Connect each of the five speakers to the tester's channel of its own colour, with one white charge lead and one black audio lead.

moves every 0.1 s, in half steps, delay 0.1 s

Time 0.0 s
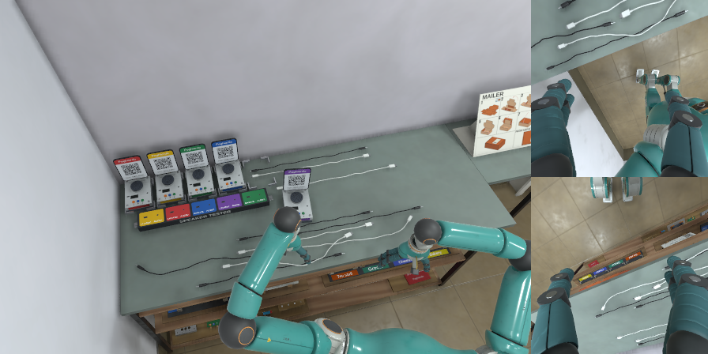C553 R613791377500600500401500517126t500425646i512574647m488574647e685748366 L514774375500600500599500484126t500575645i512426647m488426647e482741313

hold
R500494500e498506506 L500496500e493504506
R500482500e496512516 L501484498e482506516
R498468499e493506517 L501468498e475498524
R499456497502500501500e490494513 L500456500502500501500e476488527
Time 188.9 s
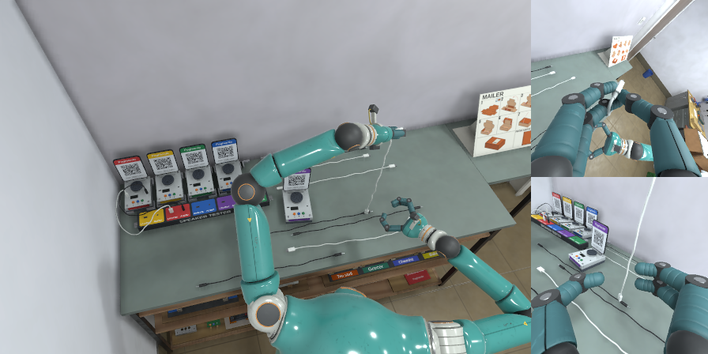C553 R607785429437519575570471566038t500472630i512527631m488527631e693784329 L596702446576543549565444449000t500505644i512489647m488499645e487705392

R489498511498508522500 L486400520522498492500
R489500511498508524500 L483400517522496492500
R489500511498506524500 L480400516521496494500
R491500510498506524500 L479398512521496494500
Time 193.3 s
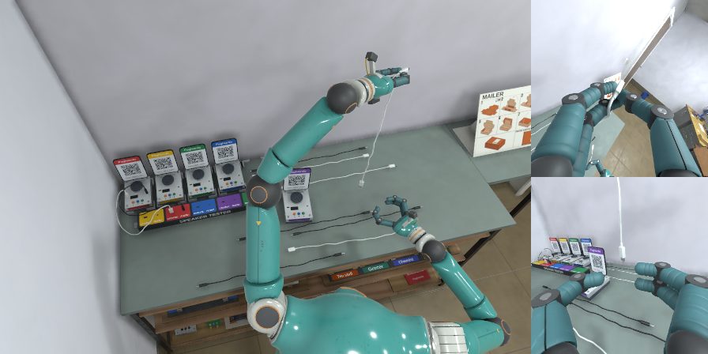C553 R603784434440500580580500560038t500472630i512527631m488527631e679812331 L588658452577520561562454436000t500505644i512489647m488499645e498697386

hold
hold
hold
hold
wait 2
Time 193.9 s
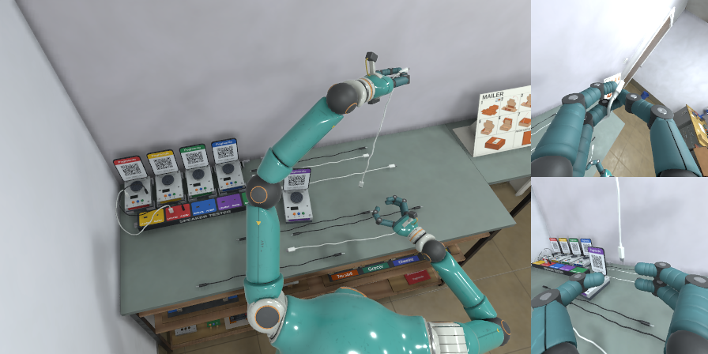C553 R603784434440500580580500560038t500472630i512527631m488527631e679812331 L588658452577520561562454436000t500505644i512489647m488499645e498697386

L502500499502486499500
L504500500506472498500e498472471
L507498497507466497500
L506498498507466497500e514478474
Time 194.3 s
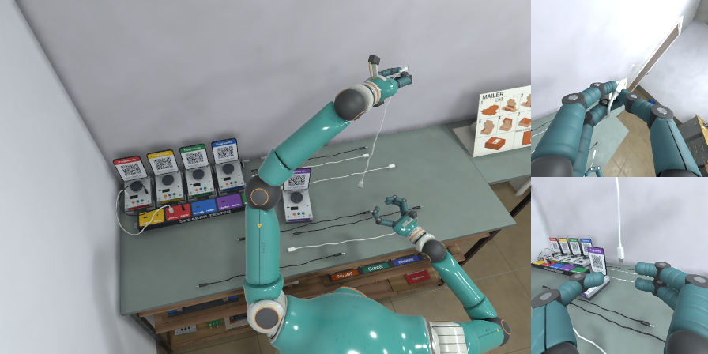C553 R603784434440500580580500560038t500472630i512527631m488527631e679812331 L588658453568518571570455444000t500505644i512489647m488499645e497694383

L504500500507466497500e522488485
L505502502507466497500
L507500502507466497500e537494490
L506498500506468498500
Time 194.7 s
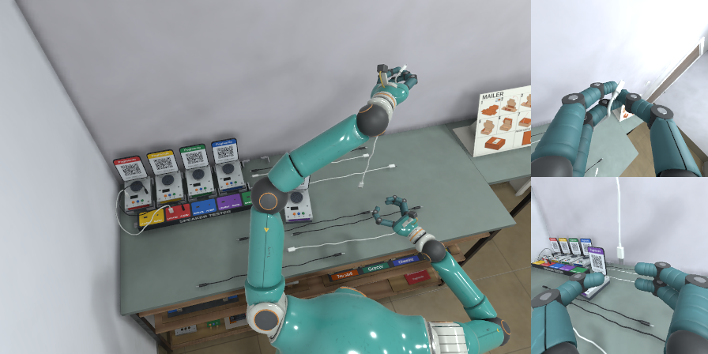C553 R603784434440500580580500560038t500472630i512527631m488527631e679812331 L589658453548512587581456462000t500505644i512489647m488499645e502690378

L507500502505468496500e550502496
L505500502507466497500e555508499
L507502502507466497500
L507500502507466497500
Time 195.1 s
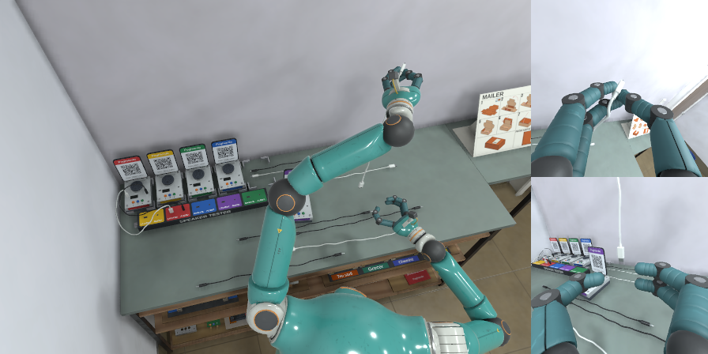C553 R603784434440500580580500560038t500472630i512527631m488527631e679811331 L590658454525508597588456481000t500505644i512489647m488499645e512691377

L506498500507466497500
L507500502507466497500
L507500502507466497500
L507502502507470497500
